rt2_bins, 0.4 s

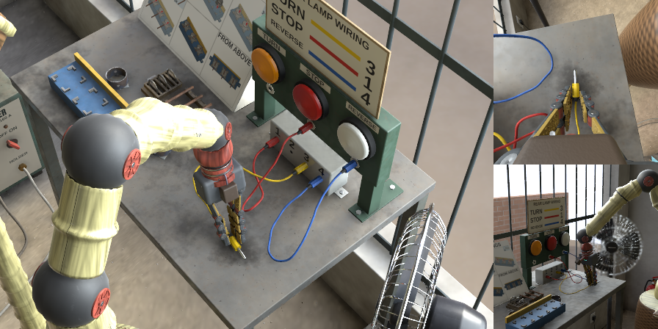R 409 177 875, 0 -26 -97, -100 -1 0, 18. Camera -30 -650 2345, 30 52 -80, 86 -51 0

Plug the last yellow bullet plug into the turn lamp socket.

0 128 128 128 128 128 128 254
